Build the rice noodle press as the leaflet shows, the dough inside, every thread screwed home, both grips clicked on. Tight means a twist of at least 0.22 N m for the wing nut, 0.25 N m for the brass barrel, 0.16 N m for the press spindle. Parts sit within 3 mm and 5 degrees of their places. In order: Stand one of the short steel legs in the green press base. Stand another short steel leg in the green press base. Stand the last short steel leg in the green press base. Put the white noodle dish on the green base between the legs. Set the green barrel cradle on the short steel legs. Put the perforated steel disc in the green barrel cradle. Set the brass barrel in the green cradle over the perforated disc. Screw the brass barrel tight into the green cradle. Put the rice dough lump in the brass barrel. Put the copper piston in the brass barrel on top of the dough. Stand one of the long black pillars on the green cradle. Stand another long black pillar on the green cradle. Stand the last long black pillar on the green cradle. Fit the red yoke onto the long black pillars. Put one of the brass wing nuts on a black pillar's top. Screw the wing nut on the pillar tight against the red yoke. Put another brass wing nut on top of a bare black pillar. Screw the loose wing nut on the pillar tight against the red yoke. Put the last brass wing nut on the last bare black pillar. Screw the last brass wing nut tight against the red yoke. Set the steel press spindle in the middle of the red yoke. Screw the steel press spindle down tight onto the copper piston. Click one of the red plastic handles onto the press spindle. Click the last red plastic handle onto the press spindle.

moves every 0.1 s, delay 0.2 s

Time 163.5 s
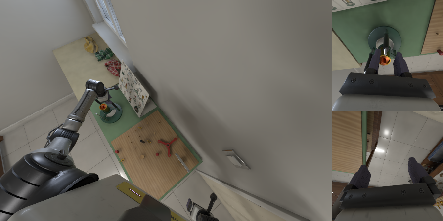C568 R547693184500600500589500455094e531621107 L397686345500600500529500404034e381636265 E527568

L532513460
L532515460
L532516460
L532516460e511511470
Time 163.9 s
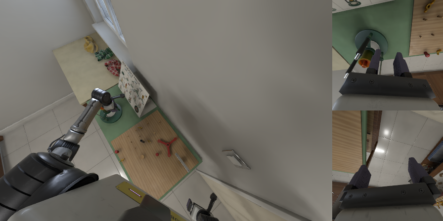C568 R547692184500600500589500455094e531621107 L411688328500600500530500404034e382641252 E527568

L531515461e513511470
L531515461e513509471
L531515461e513508472
L531515461
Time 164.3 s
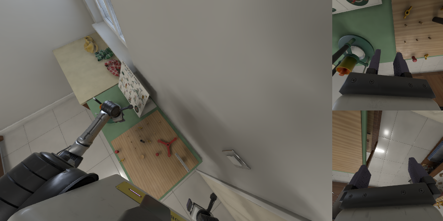C568 R547692184500600500589500455094e531621107 L425694311500600500530500404034e387645239 E527568

L532515461
L531515461
L529514462
L527513466
